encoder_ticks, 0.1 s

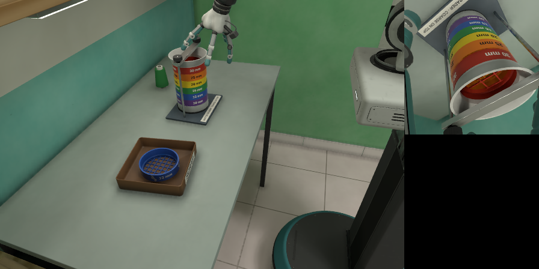R joints 12 22 107 8 30 -16, 649 -106 265, 36 -1 -93, 93 -3 36, 158, tips 0 -90 146, 112 -36 130, 53 73 147, -53 73 147, -113 -37 129. Torso joints 866. Camera 317 869 671, 29 -74 -61, -95 -32 -6
2183,2304,3266,2135,2388,1863,158,0,-90,146,112,-36,130,53,73,147,-53,73,147,-113,-37,129,866

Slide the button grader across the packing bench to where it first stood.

2193,2240,3351,2146,2372,1843,158,0,-90,147,114,-37,128,53,73,147,-53,73,147,-113,-37,128,866
